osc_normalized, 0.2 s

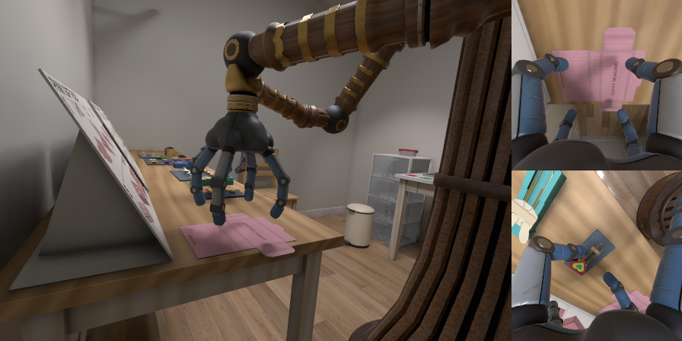R 593 -412 81, 0 0 -100, -10 99 0, 52, tips 0 -41 173, 146 0 158, 0 31 163, -146 0 158. L 683 -107 67, 0 0 -100, -63 -78 0, 141, tips 0 81 179, 80 0 179, 0 -80 179, -80 0 179. Camera 841 352 211, -39 -91 -15, -92 38 7

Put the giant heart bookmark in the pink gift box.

[0.000, 0.000, 0.000, 0.000, 0.000, 0.000, 0.59, 0.000, 0.049, -0.036, 0.000, 0.000, 0.000, 0.000, -0.025, 0.001, 0.000, 0.000, 0.000, 0.001, -0.002, -0.001, 0.000, 0.000, 0.000, -0.44, 0.000, 0.000, 0.000, 0.000, 0.000, 0.000, 0.000, 0.000, 0.000, 0.000, 0.000, 0.000]
